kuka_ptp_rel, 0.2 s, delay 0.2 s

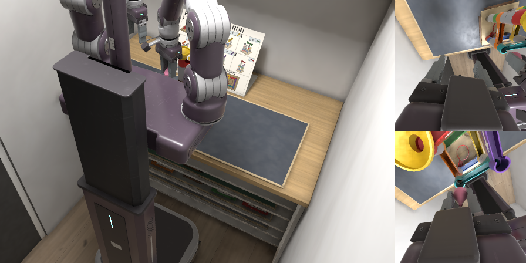R joints -48 5 41 103 0 31 70, 274 50 295, 0 -1 -100, -37 -93 1, 33. L joints 7 -8 34 116 0 38 -31, 331 224 363, 0 -1 -100, -39 -92 0, 70. Torso joints 849. Base. Camera -679 -491 1111, 64 27 -72, 45 -89 6

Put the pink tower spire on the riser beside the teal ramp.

R: PTP_REL {A1 -0.04, A2 0.61, A3 0.40, A4 -0.25, A5 0.00, A6 -0.75, A7 0.04}
R: GRIP(0.0)
